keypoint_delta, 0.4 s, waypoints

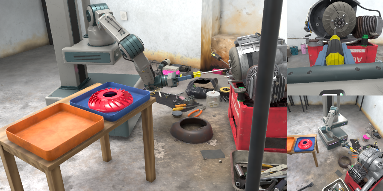R 217 616 1574, 98 -18 -12, -14 -8 -99, 31. Base. Camera 952, -2 42 91, 100 6 0

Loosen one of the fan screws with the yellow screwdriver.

R501500501490461476510534525 B500500500
